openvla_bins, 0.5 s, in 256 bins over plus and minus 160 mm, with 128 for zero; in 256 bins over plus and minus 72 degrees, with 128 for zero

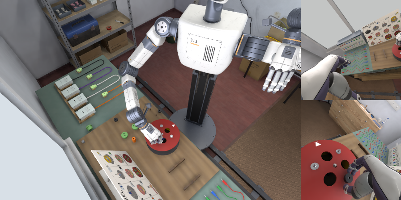R 25 224 1160, 5 58 81, 83 42 -36, 32, tips 15 23 124, 24 70 126, 6 70 125, -9 40 65, -21 39 58. L 462 -87 775, 7 58 81, 46 -74 49, 96, tips 15 12 123, 21 -106 124, 4 -106 125, -13 -107 122, -28 -104 102. Base. Camera 1177, -7 -58 -81

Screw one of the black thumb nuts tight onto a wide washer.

128 128 128 125 101 88 17 128 131 128 128 124 128 128 120 128 128 128 128 128 128 128 128 128 128 128 128 128 255 128 128 128 128 128 128 128 128 128 128 128 128 128 128 128 128 128 128
